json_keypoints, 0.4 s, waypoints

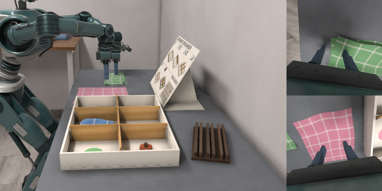R 450 -256 911, 2 0 -100, 0 -100 0, 52. L 499 192 813, 0 -2 -100, 2 -100 2, 53. Base. Camera 478 -1769 1321, 9 94 -32, 100 -9 2
{"right": {"points": [448.3, -256.7, 1031.0, 450.3, -220.4, 911.1, 450.2, -292.5, 911.0]}, "left": {"points": [499.1, 194.4, 932.8, 500.1, 155.2, 813.6, 498.7, 228.4, 812.0]}, "base": [0.0, 0.0, 0.000]}

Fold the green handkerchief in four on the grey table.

{"right": {"points": [449.0, -256.8, 1030.8, 451.0, -220.5, 910.9, 450.8, -292.6, 910.7]}, "left": {"points": [499.1, 178.4, 928.8, 499.7, 158.1, 809.3, 499.1, 191.4, 808.3]}, "base": [0.0, 0.1, 0.000]}
